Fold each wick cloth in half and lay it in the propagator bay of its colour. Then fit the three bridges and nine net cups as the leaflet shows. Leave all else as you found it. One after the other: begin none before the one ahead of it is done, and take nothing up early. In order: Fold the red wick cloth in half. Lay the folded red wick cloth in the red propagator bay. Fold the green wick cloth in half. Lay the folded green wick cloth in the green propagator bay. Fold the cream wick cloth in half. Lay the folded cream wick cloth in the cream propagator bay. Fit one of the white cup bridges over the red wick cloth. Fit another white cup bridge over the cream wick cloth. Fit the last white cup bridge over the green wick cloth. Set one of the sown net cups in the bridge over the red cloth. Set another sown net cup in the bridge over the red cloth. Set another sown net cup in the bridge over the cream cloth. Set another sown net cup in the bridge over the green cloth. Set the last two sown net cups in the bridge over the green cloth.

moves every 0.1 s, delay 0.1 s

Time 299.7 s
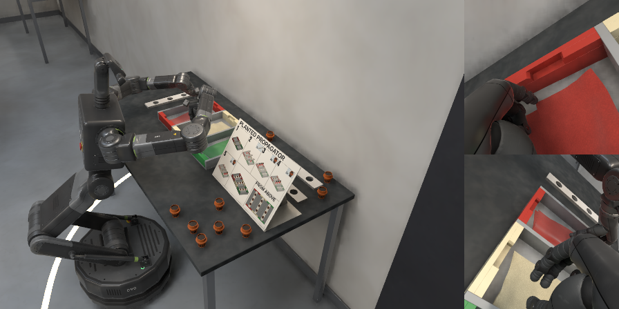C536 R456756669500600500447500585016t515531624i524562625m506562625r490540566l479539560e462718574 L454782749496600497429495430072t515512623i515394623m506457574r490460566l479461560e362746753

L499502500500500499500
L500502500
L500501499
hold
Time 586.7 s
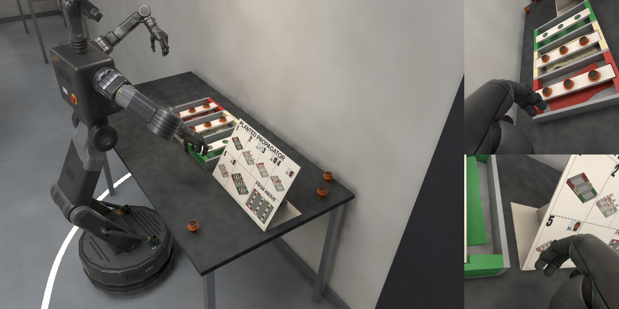C536 R459760606500600500600500490052t515513624i524580625m506581625r490540566l478539560e441679539 L400708780500600500422500562072t515497624i524410626m506410625r490460566l479461560e326694762

R502499450500510500500
R502500450500510500500
R501500450500510500500
R501500450499510500500e481469493
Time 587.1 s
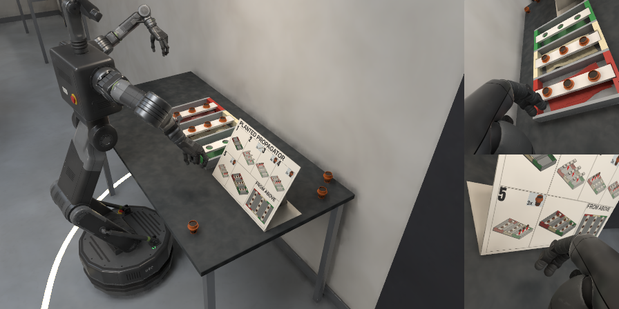C536 R460760587500600500597500477052t515513624i524580625m506581625r490540566l478539560e434662533 L399708780500600500422500562072t515497624i524410626m506410625r490460566l479461560e326694762

R502501449499510500500
R502501450500509500500
R501502450500508500500
R501501450500508500500
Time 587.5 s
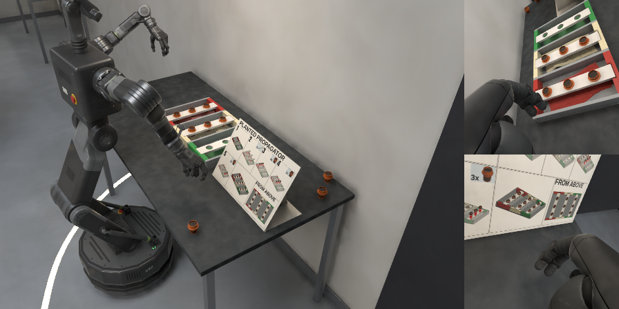C536 R461761567500600500593500464052t515513624i524580625m506581625r490540566l478539560e427650531 L399708780500600500422500562072t515497624i524410626m506410625r490460566l479461560e326694762

R501502451500508500500
R501502451500509500500
R501502450500509500500
R501502451499508500500
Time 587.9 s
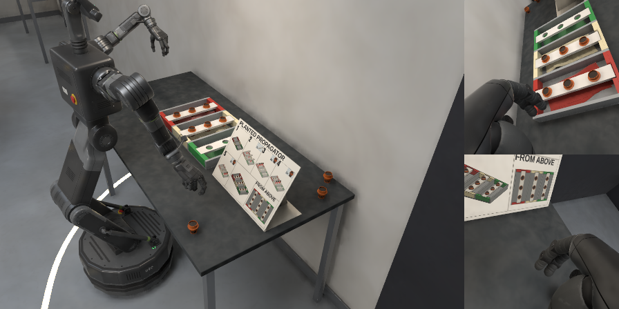C536 R462762547500600500589500454052t515513624i524580625m506581625r490540566l478539560e422644531 L399708780500600500422500562072t515497624i524410626m506410625r490460566l479461560e326694762

R501502451499508500500
R501503452500508500500
R501507458500507500500
R500513465499505500500
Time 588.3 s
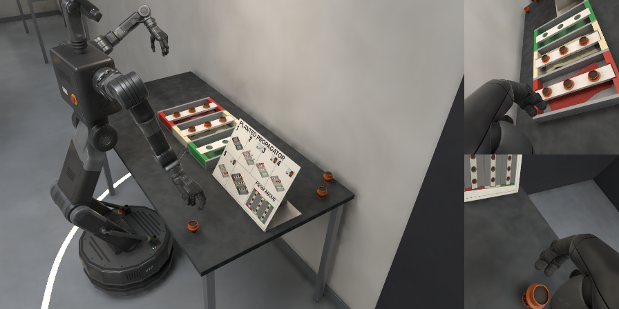C536 R462764527500600500583500444052t515513624i524580625m506581625r490540566l478539560e418642530 L399708780500600500422500562072t515497624i524410626m506410625r490460566l479461560e326694762

R500517476e499518492
R500517486e500520493
R500511494e500512496
hold
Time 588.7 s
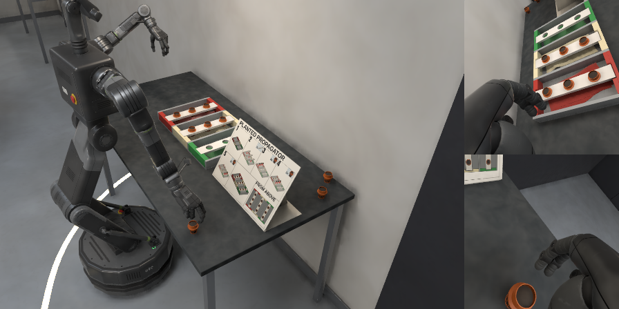C536 R462771518500600500581500442052t515513624i524580625m506581625r490540566l478539560e418648527 L399708779500600500422500562072t515497624i524410626m506410625r490460566l479461560e326694762

hold
R500498501500500500500
R500499501
hold
R499501501
